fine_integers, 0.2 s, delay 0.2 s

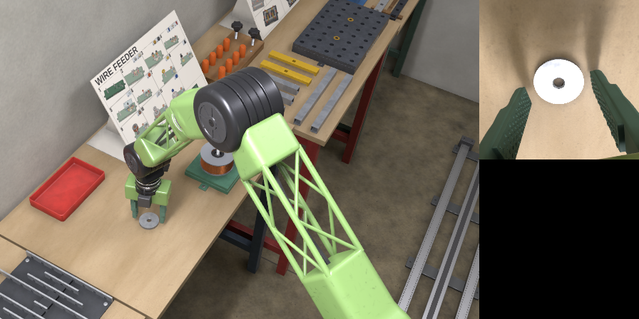R 922 133 24, 0 0 -100, -66 -75 0, 64. Base. Camera -18 574 1352, 55 -42 -72, -53 -85 9
92174,13318,2359,29373,-11075,4,6400,0,0,0

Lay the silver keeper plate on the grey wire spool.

92273,13269,1028,29375,-11077,2,6400,-6,5,1
